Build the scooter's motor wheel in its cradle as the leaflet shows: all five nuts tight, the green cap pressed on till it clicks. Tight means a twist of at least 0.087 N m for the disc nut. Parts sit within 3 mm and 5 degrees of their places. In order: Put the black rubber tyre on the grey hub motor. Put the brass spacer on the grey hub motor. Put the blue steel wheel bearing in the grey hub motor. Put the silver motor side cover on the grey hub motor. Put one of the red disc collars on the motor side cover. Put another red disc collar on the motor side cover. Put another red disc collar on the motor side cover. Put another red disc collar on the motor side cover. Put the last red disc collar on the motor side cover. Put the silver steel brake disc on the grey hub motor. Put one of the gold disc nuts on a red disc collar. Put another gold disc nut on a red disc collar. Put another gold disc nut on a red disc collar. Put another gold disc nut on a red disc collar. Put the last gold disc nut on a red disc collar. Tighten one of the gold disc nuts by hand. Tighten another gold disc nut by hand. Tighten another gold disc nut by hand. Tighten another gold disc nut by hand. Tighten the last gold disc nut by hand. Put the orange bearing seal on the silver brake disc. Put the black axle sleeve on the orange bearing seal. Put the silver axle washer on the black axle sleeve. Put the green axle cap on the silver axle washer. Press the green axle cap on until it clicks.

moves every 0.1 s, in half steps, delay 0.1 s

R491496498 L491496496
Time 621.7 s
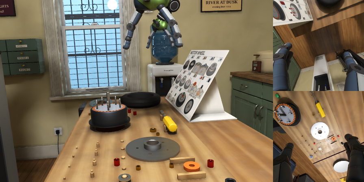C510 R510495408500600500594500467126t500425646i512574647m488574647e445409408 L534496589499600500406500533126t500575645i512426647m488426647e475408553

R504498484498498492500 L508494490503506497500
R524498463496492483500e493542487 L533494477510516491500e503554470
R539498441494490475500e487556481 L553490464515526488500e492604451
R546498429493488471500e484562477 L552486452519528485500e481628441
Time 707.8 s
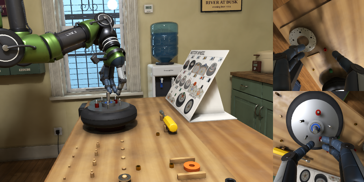C510 R479531449498600504438495579017t500482646i512517647m488516646e407495404 L470539524498600502588503453062t500541646i512462647m488460647e378499496

R502456376498514500500t500501500 L512538456500546502500t500488500i500512500m500512500
R502468368498514500500i500499500 L512540458500546502500t500488500i500512500m500512500
R501474366498514500500 L511542460500544502500t500487500i500512500m500513500
R501478366498516499500 L510542465500542502500t500496499i500503499m500504499
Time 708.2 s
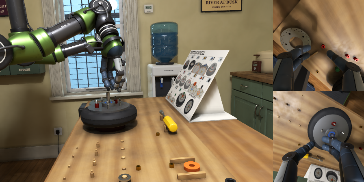C510 R480525428498600504445495583016t500483646i512516647m488516646e403497397 L472546517497600503573504432033t500526646i512476647m488475647e380499497

R501482366496516499500 L508540473500538502500t500486495i500511497m500511497
R501484364496516499500 L504534483500532502500t500497499i500502499m500502499
R501486364496514499500 L501522489t500488497i500510498m500510498
R501490364498514499500 Lt500503502i500499501m500500501
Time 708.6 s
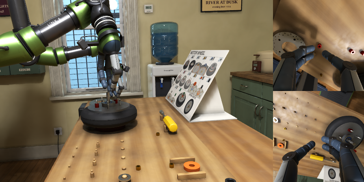C510 R480522406498600503453497588016t500483646i512516647m488516646e398498391 L473552514497600505559505419017t500517643i512483645m488482645e382499498

R501492364498514499500 Lt500496499i500504499m500504499
R501496364498516499500 Lt500506503i500496502m500497502
R501498364496516499500
R501502364496516499500 Lt500504501
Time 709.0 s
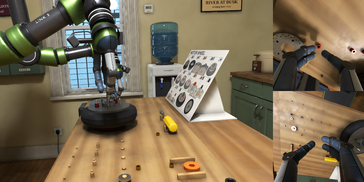C510 R481521384499600502460497592016t500483646i512516647m488516646e396499387 L473552513497600504558505419019t500519645i512483646m488482646e383499498

R501508364496514499500 Lm500499500
R502514368498514499500
R502528378498514499500
R502538394498514499500
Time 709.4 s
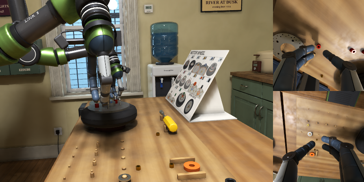C510 R481523363499600502468498595016t500483646i512516647m488516646e396499385 L473552514497600504558505419021t500520645i512481647m488481647e383499498

R501534430
R499520463
R499508488498502499500
hold
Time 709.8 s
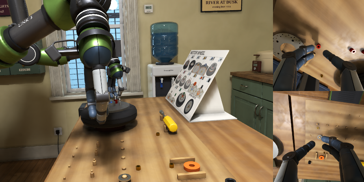C510 R481528354500600501472499596016t500483646i512516647m488516646e396499384 L473552513497600504558505419021t500520645i512481647m488481647e383499498

R498500500
hold
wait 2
R498498500 L500500498
R499498502
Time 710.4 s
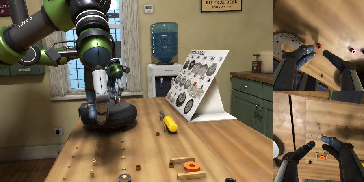C510 R481528354500600500472500596016t500483646i512516647m488516646e395499384 L473552513497600504558505419021t500520645i512481647m488481647e383499498

hold
hold
hold
L498510499500514500500
L496520499500526500500
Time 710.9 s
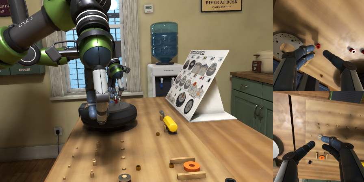C510 R481528354500600500472500596016t500483646i512516647m488516646e396499384 L473552513497600504558505419021t500520645i512481647m488481647e383499498

L496528499500538500500
L496532499498538500500
L498534499498532500500
L498534499500522500500
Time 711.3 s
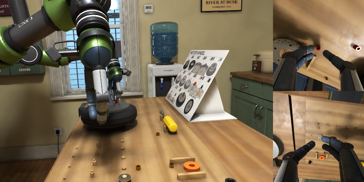C510 R482528354500600500472500596016t500483646i512516647m488516646e396499384 L473557513498600505541505409021t500520645i512481647m488481647e385499499

L498530499500512500500
L498526499
hold
hold
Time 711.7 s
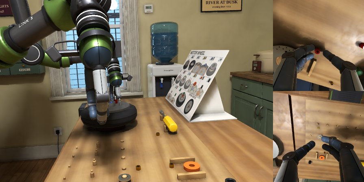C510 R482528354500600500472500596016t500483646i512516647m488516646e396499384 L473562513498600505535505406021t500520645i512481647m488481647e386499499

hold
L498500500
hold
Lt500500501
Lt500496501i500506500m500505500
hold
L499502502t500495500i500506500m500505500
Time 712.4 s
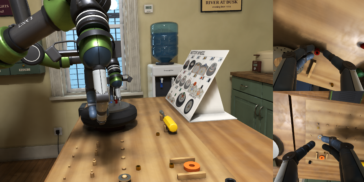C510 R481528354500600500472500596016t500483646i512516647m488516646e396499384 L473563513498600505535505406018t500518646i512484647m488483647e386499499

Lt500494500i500506500m500505500
Lt500494500i500506500m500505500
Lt500494500i500506500m500505500
Lt500494500i500506500m500505500
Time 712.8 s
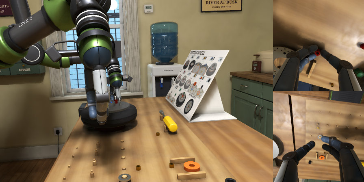C510 R481528354500600500472500596016t500483646i512516647m488516646e396499384 L473563513498600505535505406005t500512646i512491647m488489647e387499499

L496502501t500497499i500502499m500502499
Lt500496498i500503498m500503498
Li500502498
Lt500494498i500504499m500506498
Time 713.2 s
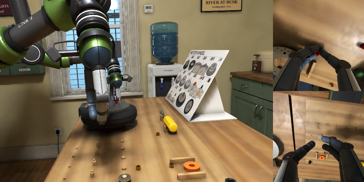C510 R481528354500600500472500596016t500483646i512516647m488516646e396499384 L473563513498600505535505406002t500511646i512493647m488489647e387499499

hold
hold
hold
L498488500
L497472495500502500500
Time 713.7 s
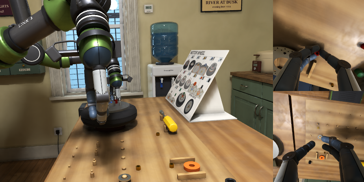C510 R481528354500600500472500596016t500483646i512516647m488516646e396499384 L473563513498600505535505406001t500510646i512494647m488489647e386499499

L502452475500512500500
L505438447500524500500
L509432415500536500500
L514430391500544500500
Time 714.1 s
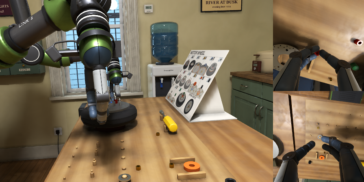C510 R481528354500600500472500596016t500483646i512516647m488516646e396499384 L474555508498600505527505404001t500510646i512494647m488489647e387499499

L514434375498548500500
L516436368498548500500
L516440366498548500500
L517444364498548500500
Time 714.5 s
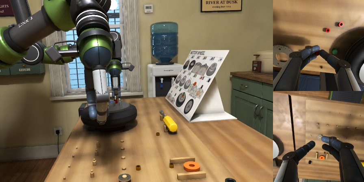C510 R481528354500600500472500596016t500483646i512516647m488516646e396499384 L476545489500600505502505400001t500510646i512494647m488489647e391498497

L517446362498550500500
L516450360498550500500
L516454360498550500500
L517460364498548500500
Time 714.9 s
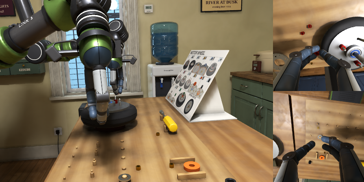C510 R482528354500600500472500596016t500483646i512516647m488516646e396499384 L479536466501600505474505404001t500510646i512494647m488489647e401496492

L515470379498542500500
L511480398498534500500
L505496431500524500500
L502508458500516498500
